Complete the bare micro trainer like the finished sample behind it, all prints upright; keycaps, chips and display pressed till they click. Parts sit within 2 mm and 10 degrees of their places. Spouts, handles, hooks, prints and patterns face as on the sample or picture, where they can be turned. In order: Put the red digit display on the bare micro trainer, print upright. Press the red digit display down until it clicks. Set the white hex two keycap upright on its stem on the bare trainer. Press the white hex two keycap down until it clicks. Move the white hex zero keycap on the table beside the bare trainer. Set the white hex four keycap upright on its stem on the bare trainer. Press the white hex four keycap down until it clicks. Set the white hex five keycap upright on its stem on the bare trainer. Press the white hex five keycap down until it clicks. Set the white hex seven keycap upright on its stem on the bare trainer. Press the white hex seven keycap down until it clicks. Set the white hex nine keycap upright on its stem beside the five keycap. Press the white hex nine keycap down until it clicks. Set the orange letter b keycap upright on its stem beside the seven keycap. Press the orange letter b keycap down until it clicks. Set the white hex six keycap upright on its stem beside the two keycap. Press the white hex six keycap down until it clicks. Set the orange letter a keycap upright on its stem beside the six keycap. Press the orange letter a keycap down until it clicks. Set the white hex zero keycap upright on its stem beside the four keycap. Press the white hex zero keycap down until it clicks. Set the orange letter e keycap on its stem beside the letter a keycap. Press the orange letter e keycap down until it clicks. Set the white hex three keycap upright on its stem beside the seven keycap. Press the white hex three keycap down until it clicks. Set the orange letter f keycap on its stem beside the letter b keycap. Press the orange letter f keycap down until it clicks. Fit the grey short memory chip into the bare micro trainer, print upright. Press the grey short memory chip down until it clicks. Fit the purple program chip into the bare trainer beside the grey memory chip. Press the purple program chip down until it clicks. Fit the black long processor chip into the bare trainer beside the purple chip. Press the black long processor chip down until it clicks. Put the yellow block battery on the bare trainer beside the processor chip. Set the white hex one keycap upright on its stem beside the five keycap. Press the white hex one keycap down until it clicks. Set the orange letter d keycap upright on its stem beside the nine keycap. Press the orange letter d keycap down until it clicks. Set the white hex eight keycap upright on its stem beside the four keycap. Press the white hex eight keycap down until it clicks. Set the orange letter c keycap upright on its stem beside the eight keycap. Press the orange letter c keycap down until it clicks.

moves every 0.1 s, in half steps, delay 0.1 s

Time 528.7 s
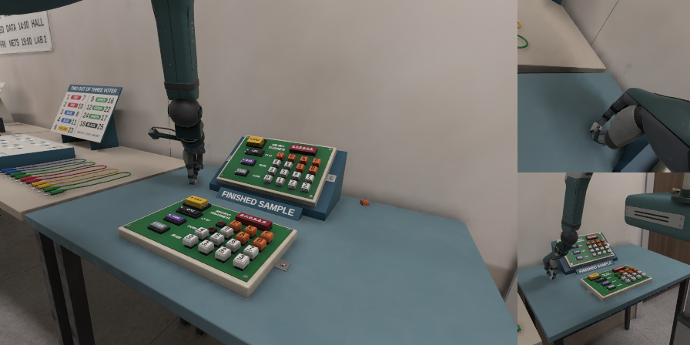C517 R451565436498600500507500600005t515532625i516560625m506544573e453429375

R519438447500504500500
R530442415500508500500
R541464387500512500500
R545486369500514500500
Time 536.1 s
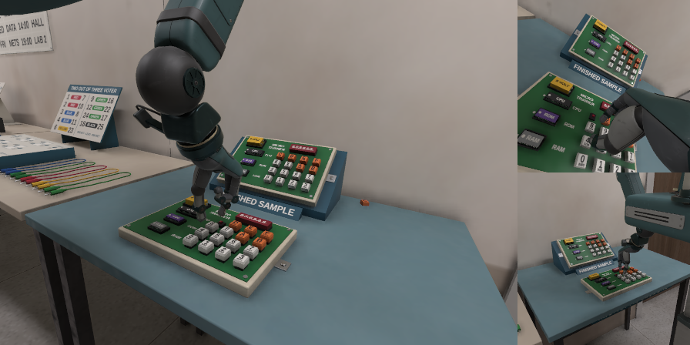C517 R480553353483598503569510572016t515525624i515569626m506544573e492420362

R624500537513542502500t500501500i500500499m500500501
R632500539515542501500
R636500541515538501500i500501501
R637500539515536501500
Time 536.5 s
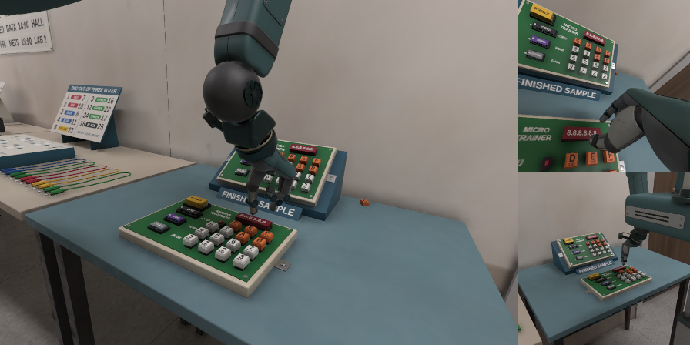C517 R507553363484597519588506547016t515525625i515568625m506544574e504415352

R636500541515532501500
R635500542516530499500
R631502550518528500500
R627502559522528500500
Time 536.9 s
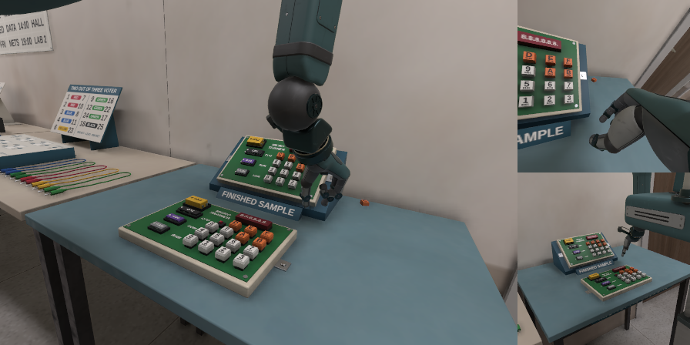C517 R534553372489594532596502527016t515525625i515569626m506544574e512415344

R620502569525526499500
R611502578527524500500
R605502586531522499500
R597504589531522499500
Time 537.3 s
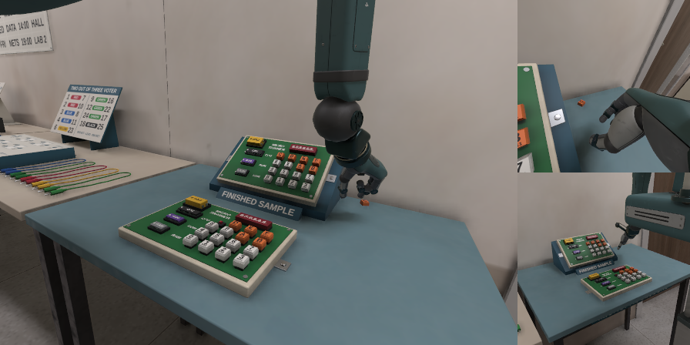C517 R558553388495587549600500509016t515525625i515569626m506544574e515422343

R582516579527516500500
R565528564520512501500
R539536539511506501500
R518534518
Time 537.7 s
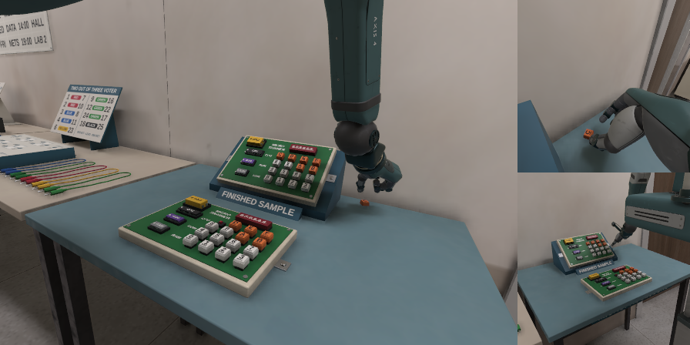C517 R573555403500578563600500499016t515525625i515569626m506544574e516436345

R503524504
R500510500501500498500
hold
hold
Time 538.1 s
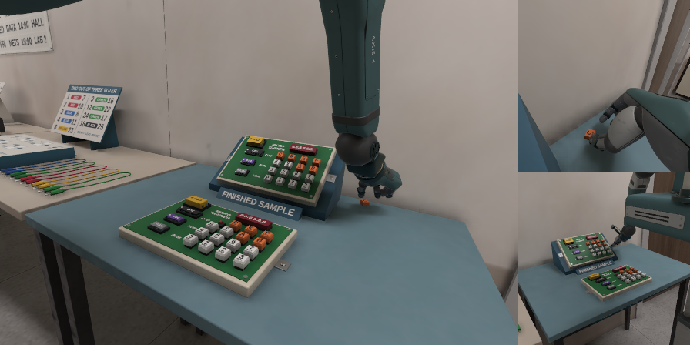C517 R575560405501577564600500498016t515525625i515569626m506544574e516443345

hold
R498502504
R499506506498498499500
R501514512497496501500
R502520514496496500500
R501524516
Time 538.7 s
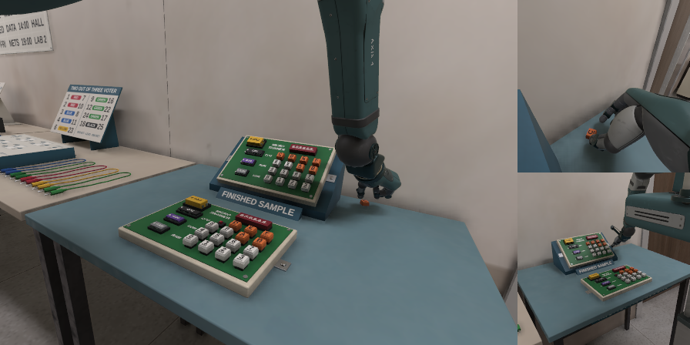C517 R575561406501577563600500499016t515525625i515569626m506544574e515444345

R501522516498496499500
R501518512
R501512507
hold
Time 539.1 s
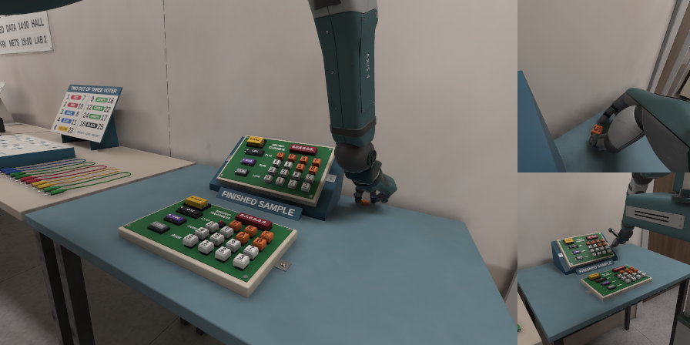C517 R575566409499578562600500502016t515525625i515569626m506544574e514450345

hold
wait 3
Rt500506500i500493500
R499500497
Ri500493500
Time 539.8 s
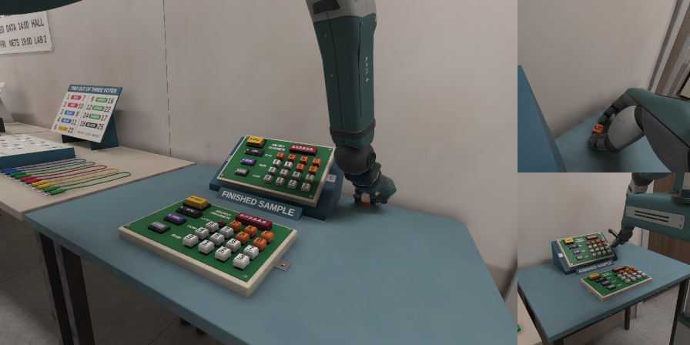C517 R575566410499578562600500502014t515526625i515567626m506544574e514451346

R500498500t499505500i500493500
Rt500505500i501493500
R500500500t500501499i501497499
Rm500500499
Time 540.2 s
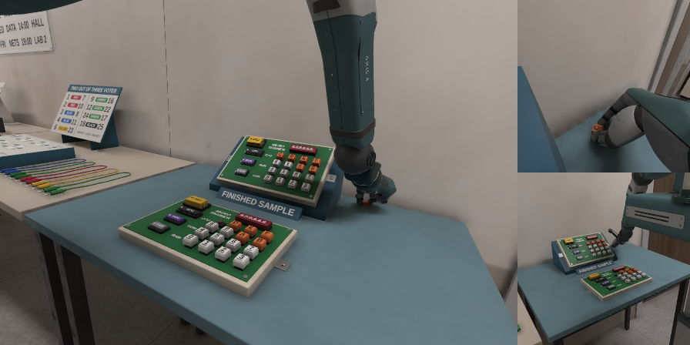C517 R575566410499578562600500502006t515531625i515560627m506544574e514450346

Ri500498498
hold
Rm500500499
R500498500
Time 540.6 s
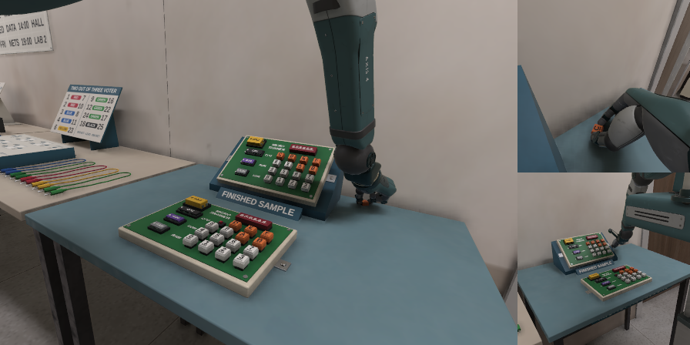C517 R575566410499578562600500502007t515530624i516560626m506544573e514451345

hold
R500496500
R499494497
R492494485
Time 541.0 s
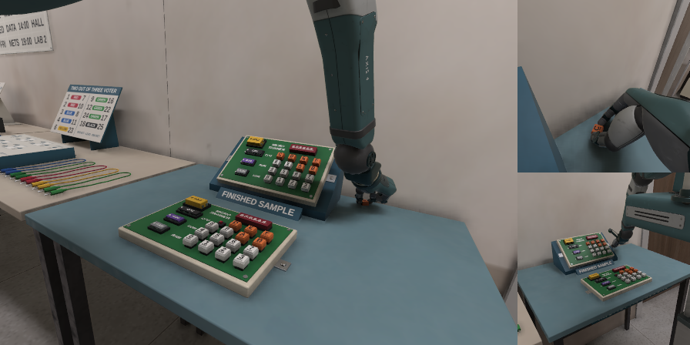C517 R575566409499578562600500502007t515530624i516559625m506544573e514450346

R483498470500502500500
R470500448500504500500
R460498430500506500500
R452498415500506500500
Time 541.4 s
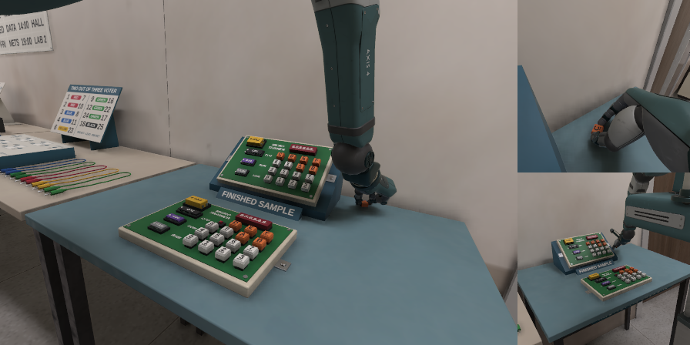C517 R573565405500578562600500501007t515530624i516559625m506544573e515446345

R449498411500508500500
R453500418500508500500
R459502429499506502500
R472506451499504502500
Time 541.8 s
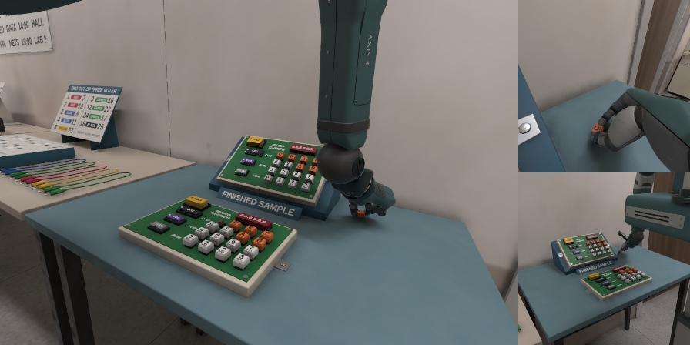C517 R564565388503578562600500496007t515530624i516559625m506544573e518440342

R484510473502504501500
R492510489504504500500
R497508496509506500500
hold
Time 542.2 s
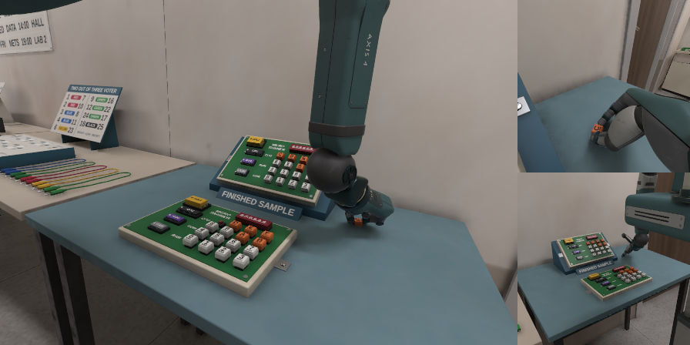C517 R559566379505578563600500492007t515530624i516559625m506544573e519440340

hold
R500500500
hold
Ri500499500
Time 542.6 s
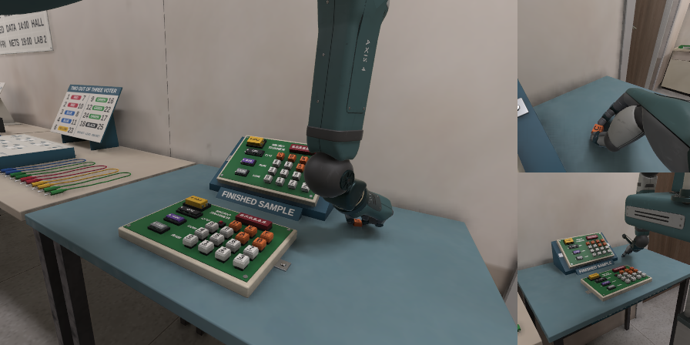C517 R559567379506576565600500490007t515530624i516559625m506544573e519441340

R501498503493496501500t500501500
R501498503484490501500t500499500i500501500
R502496505470478499500t500496500i500503500
R503494508457466497500t500494500i500505500
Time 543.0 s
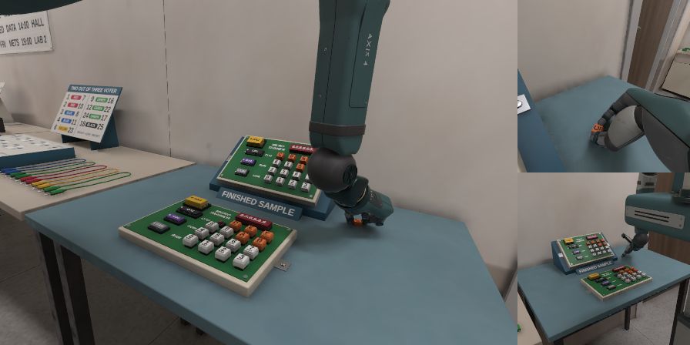C517 R559567379503580560600500495008t516530624i516560626m506544573e519439340

R504494511445450494500t499492500i499509500m500500501
R503494512439436489500t499496500
R500494513436424481500
R496494513438414472500t500501500i500502500
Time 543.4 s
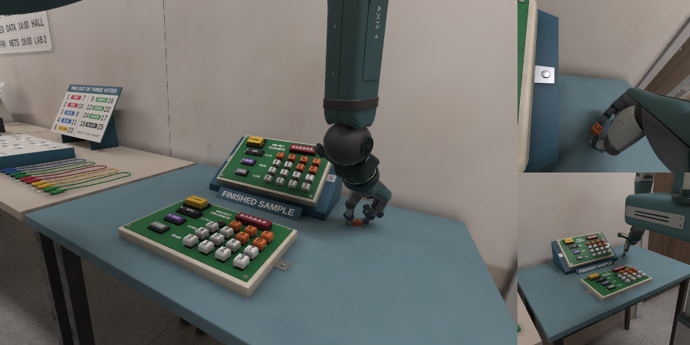C517 R559566380493597524595499532018t515523624i515569625m506544574e518432341

R492498512445410462500
R490500511451410454500
R488502507459414447500
R485504504466422442500
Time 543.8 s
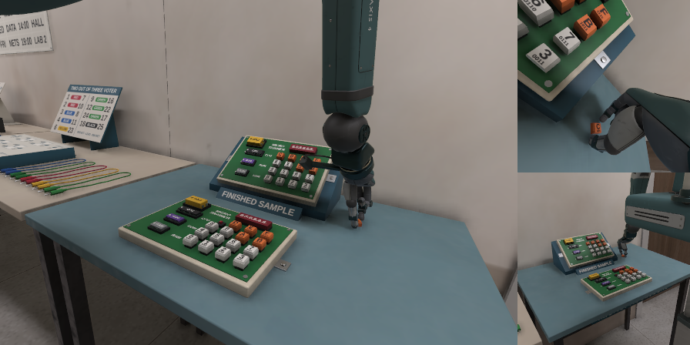C517 R558566381519598488557499582018t515524624i515570625m506544574e516429344

R487504500475438446500
R489506499483454452500
R492504498490470464500
R496504500496482476500
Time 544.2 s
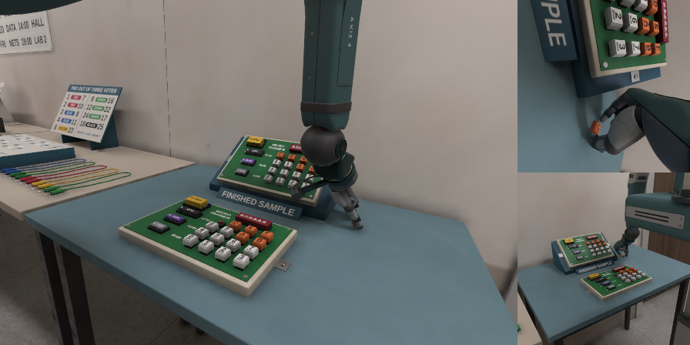C517 R557566381557582489519500598018t515524624i515570625m506544574e514433347

R498502499500492487500
hold
R500500500500500500500
R500500500
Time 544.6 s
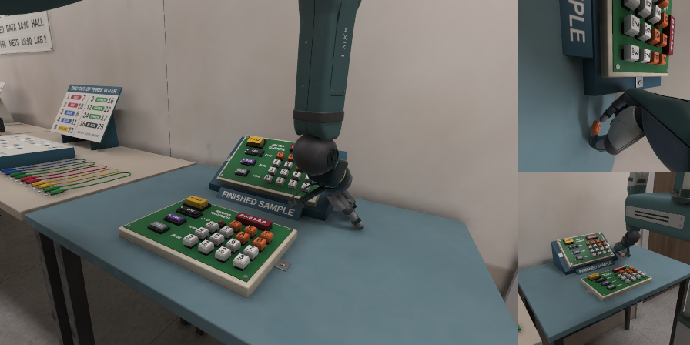C517 R557566381564576492513500599018t515524624i515570625m506544574e513436348

hold
hold
R500498500501504507500t500505500i500495500
R502498501502508514500
R502498501501508512500i500495500
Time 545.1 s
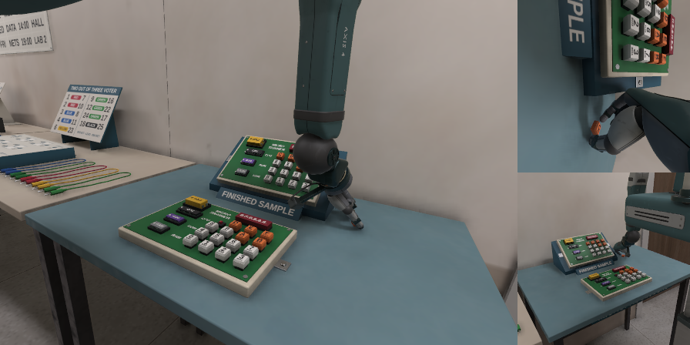C517 R557566381562578491514500599017t515525624i515569626m506544574e513436348

Rt500504500i500494500m500500501
Rt499504500i500494500
R500500500501502503500t500504500i501494500
R502500501502508510500t500504500i501494500
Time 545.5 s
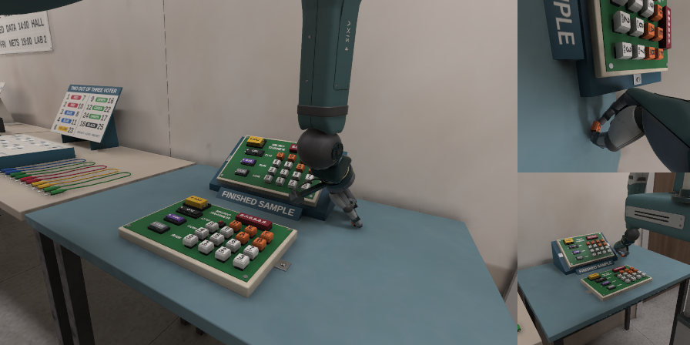C517 R557566381558581489518500598007t515530624i515562626m506544574e513434347

R504498502506516520500t500500499i500498499m500500499
R506498501511534536500
R511498501519552549500m500500498
R512498497530572557500t501501500
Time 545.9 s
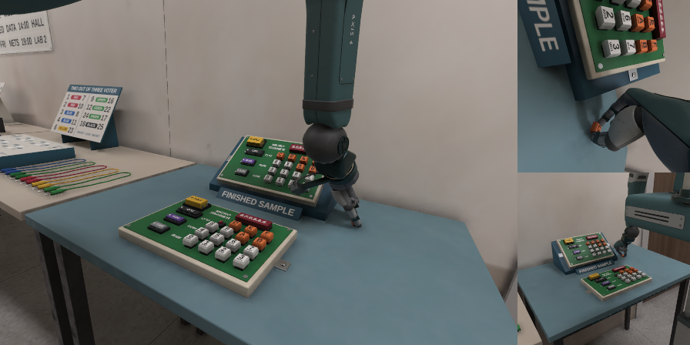C517 R557566381545589487530499595007t515530624i516560626m506544574e514432347

R512498494539586557500
R510500494541584548500
R507500495540574537500
R503502493532554522500
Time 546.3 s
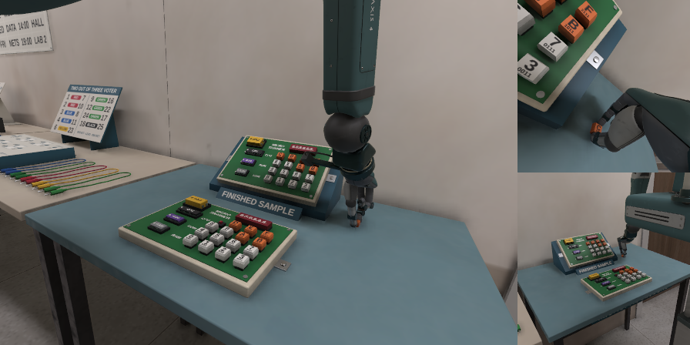C517 R558566381503600498576499566007t515530624i516560625m506544573e516430343

R501502494523534513500
R502502496511518505500
hold
hold
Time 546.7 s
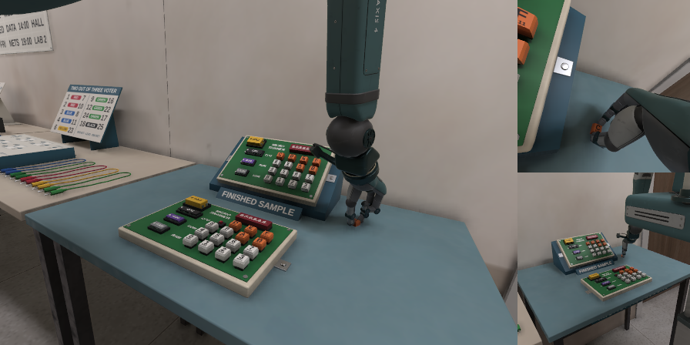C517 R558566380493599515591500541007t515530624i516559625m506544573e517430342

hold
R499500502496494498500t500501500
R499498502493488497500t499500500i500499500
R496498503487480494500t500498500i500502500
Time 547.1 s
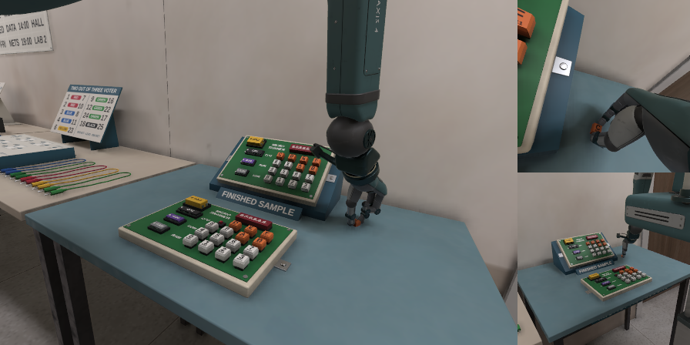C517 R558566380493599515591500542007t516529624i516559625m506544573e517430342

R496498503485474490500t500496500i500505500
R496498503485476490500t500495500
R498500504490482493500t500498500i499506500
R499500502m500500501
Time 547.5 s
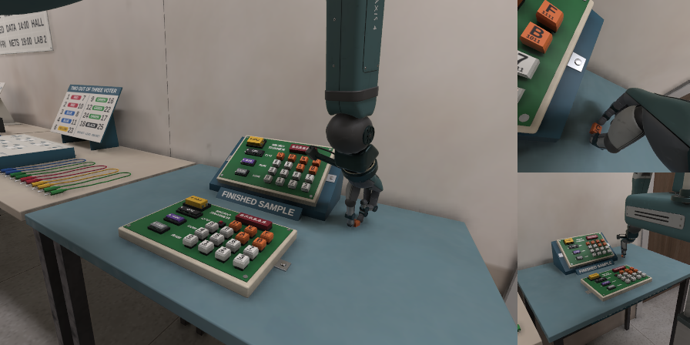C517 R558566380497600506584500554011t515527624i516562625m506544573e517429343

R500500500498496499500i499503500
Ri500502500
R500500500500500500500m500500501
hold
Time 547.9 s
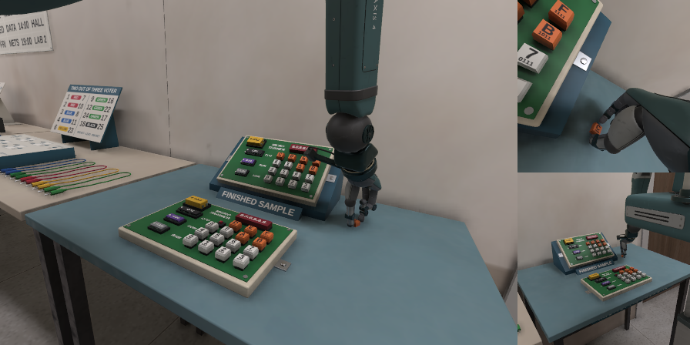C517 R558566380499600502581500559015t515526624i515567625m506544574e517429343

hold
R500496500t500505500i500496500
R498494499498498499500
Rt500505500i500496500
Rt500505500i500496500
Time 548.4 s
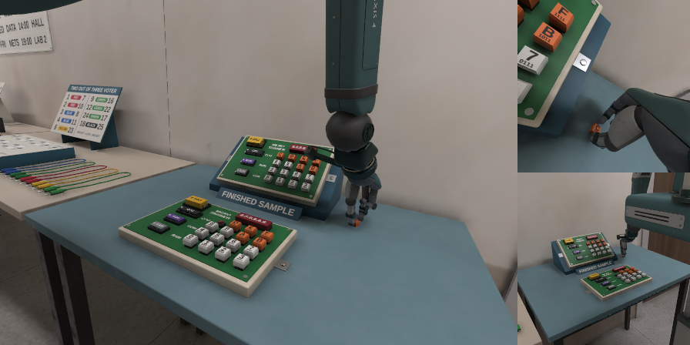C517 R557565380499600501580500560010t515530624i515564625m507544574e516429343

Rt500504500i500496500
Rt499504500i500496500
Rt500505500i501495500
Rt500501500i500499500
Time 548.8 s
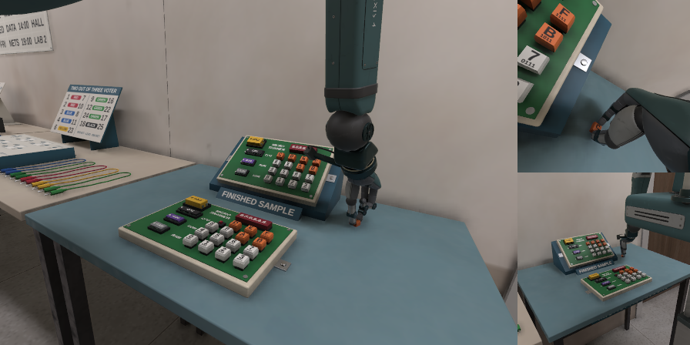C517 R557565380499600501580500560004t515533625i515561626m507544574e516429343

Rm500500499
hold
Rm500500498
hold
R500498500
R500496500
R498490499
R493474497t500503499i500498499
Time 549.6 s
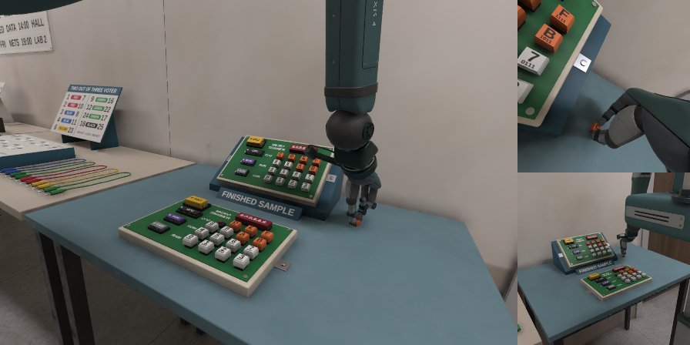C517 R557565380499600501580500560004t515533625i515561626m507544572e516428343

R480454495
R454438489500496500500
R425438482500494500500
R397460475500490500500
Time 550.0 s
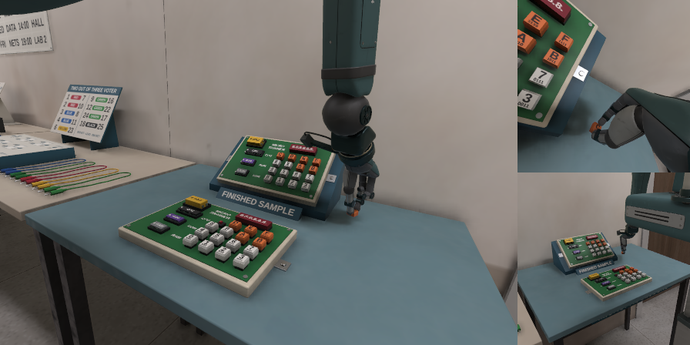C517 R553557379499600502579500561003t515534624i515561625m507544572e514419343

R376484472500488500500i500498500
R366498469499486502500
R366500469499484502500
R366502469499482502500
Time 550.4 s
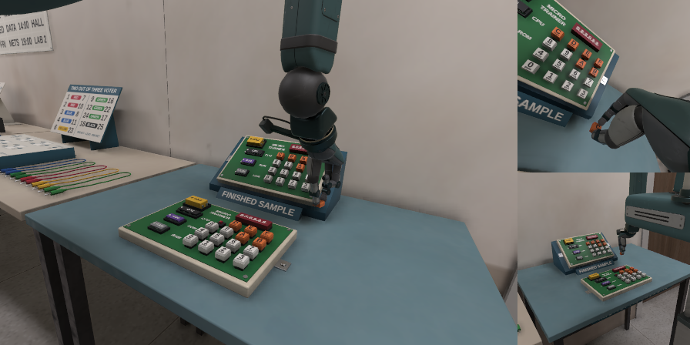C517 R530551373499600502574500567003t515534624i515561626m507544572e508411346

R364502470501480503500
R365502471502476501500
R370500471502474501500
R384502473499476502500
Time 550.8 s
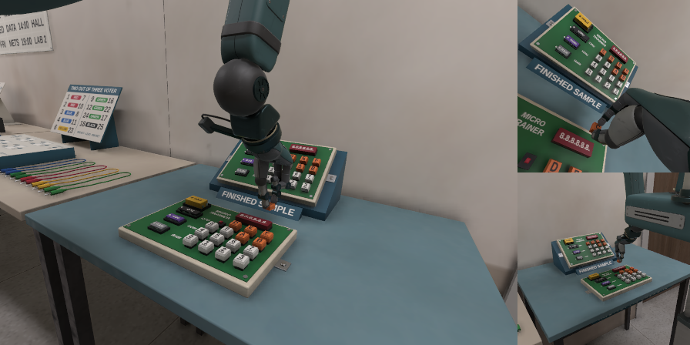C517 R503551366498600502564500577003t515534624i515561626m507544572e499412355

R406504479499478502500
R439516489499486502500
R469524496501492503500
R488520501
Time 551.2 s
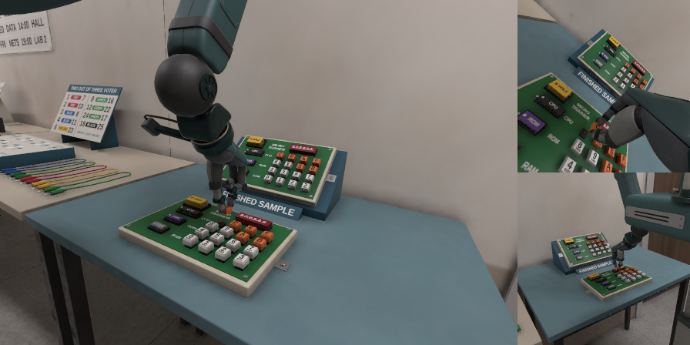C517 R484553362498600501552500586003t515534624i515561626m507544572e490418363

hold
hold
hold
R500500500500500500500
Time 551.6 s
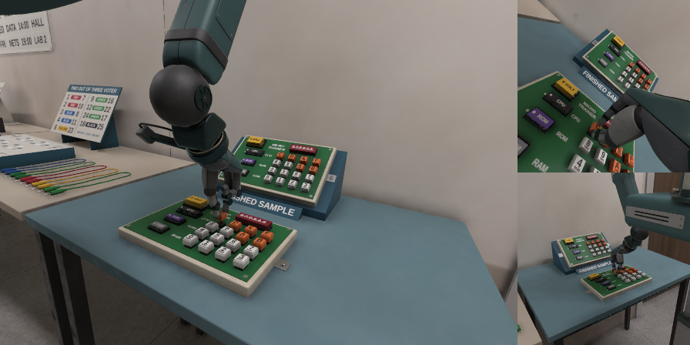C517 R482555362497600502551500586003t515534624i515561626m507544572e489421364

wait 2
R500502500
R501506498
R501512498
R502514501
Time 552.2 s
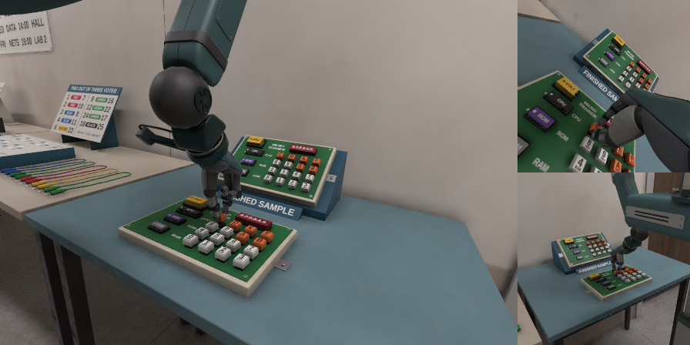C517 R482556361497600502551500586003t515534624i515561626m507544572e489422365

hold
hold
hold
Rt500501500
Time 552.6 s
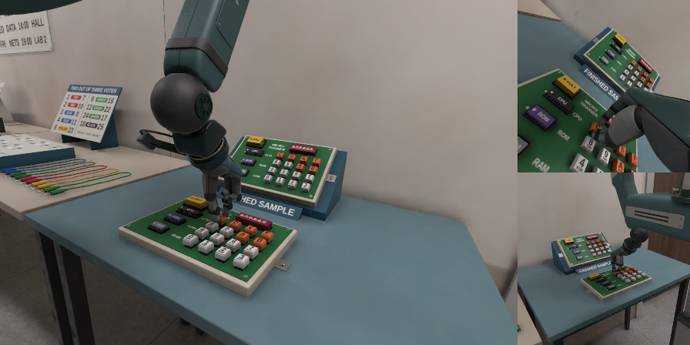C517 R483558362497600502551500586003t515534624i515561626m507544572e489424365

Ri500499500
R498500499t500499500i500501500
Rt500497500i500504500
Rt500495500i500505500
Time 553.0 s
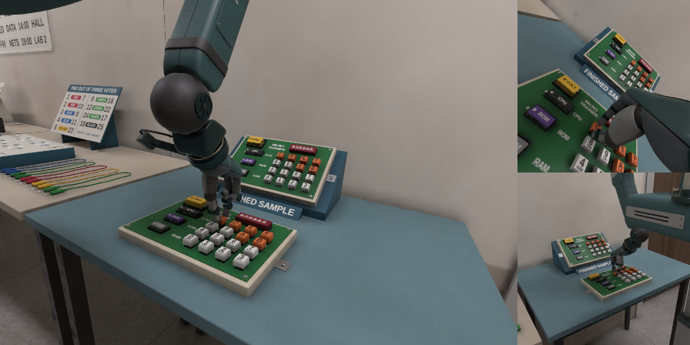C517 R483558362497600502551500586004t515534625i515562626m507544572e489424365

Rt500486500i500511500m500500501
Rt500484500i499509500
Rt500483500i499506500m500500502
Rt500484500
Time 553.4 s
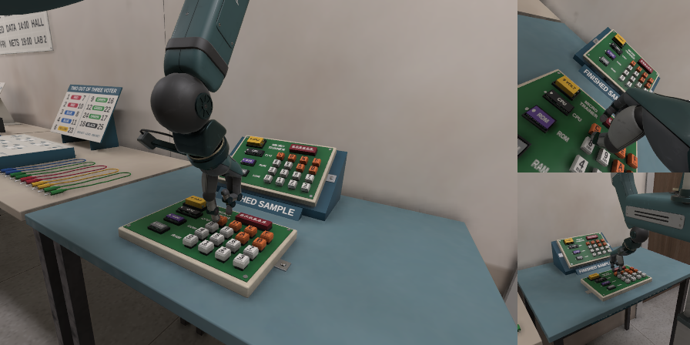C517 R483557362497600502551500586014t515529623i515572626m507544573e489424365

R498502495t500483501
Rt500483502i500499500
R499502497t500486502
R500500500
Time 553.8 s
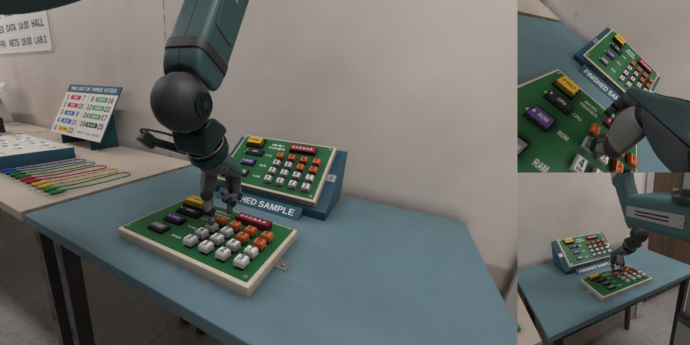C517 R483557362497600502551500586025t516518623i515572626m507544574e489423365

R502496501t499494501
R500490500500502500500t499498501
R495484493498508508500t500508500
R490486484498516514500t500510500
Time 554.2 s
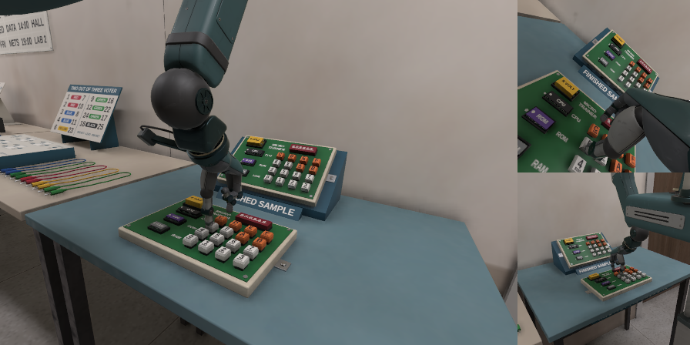C517 R483556362497600502551500586032t515511625i515572626m507544574e489422365

R484492477495522520500
R484498477495524520500t500505500
R490504484498516514500
R496510494
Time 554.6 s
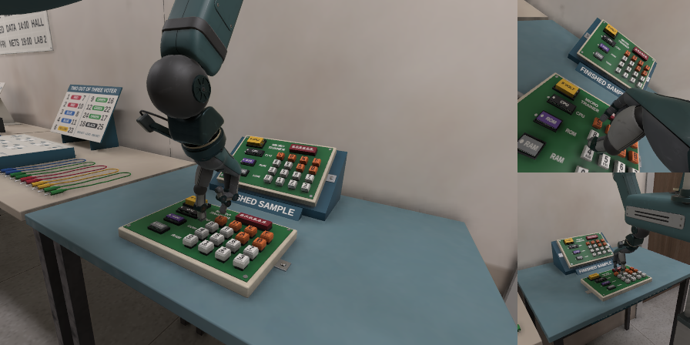C517 R479554358484599500563510577022t515521625i515572626m507544574e489419364

R500518500
R500522500500500500500
R499524497
R497528496i500502500
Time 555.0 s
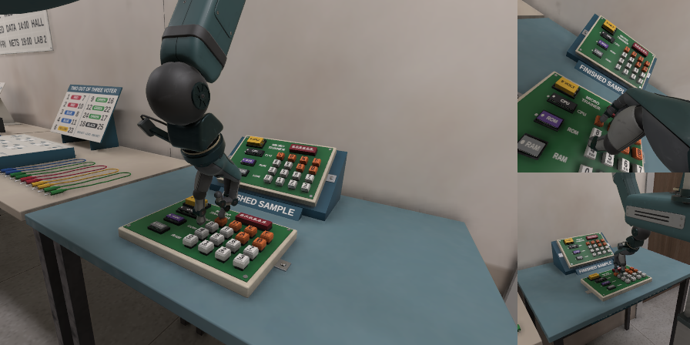C517 R479556358483599502564510576020t515522625i515570625m507544574e489421364

hold
Ri500505501
R494524495i500506502
Ri499508503
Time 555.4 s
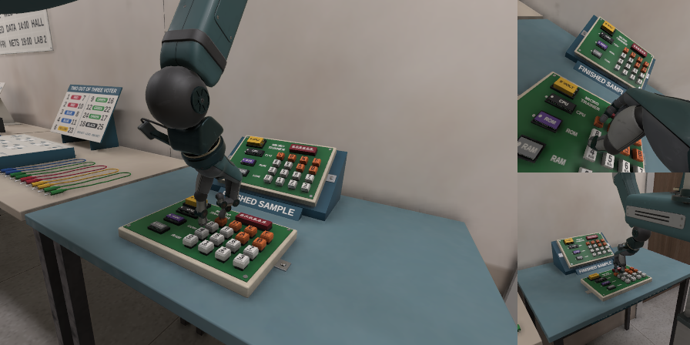C517 R480557358484599503565508576019t515522625i516568623m507544574e490423364

hold
Ri499509503
R494522495t500495499i499516502
R494508495t500487500i499526501
R494492495i499529501
R497482501t500492500i498529499
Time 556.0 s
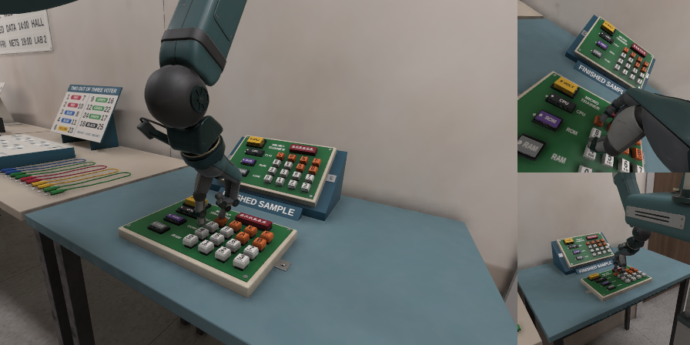C517 R479557357484599502564509576025t515517624i516571625m507544574e490422364

R500472504i499515498
R504456506i500494500
R510444516499496497500i500487501
R523442531502484487500
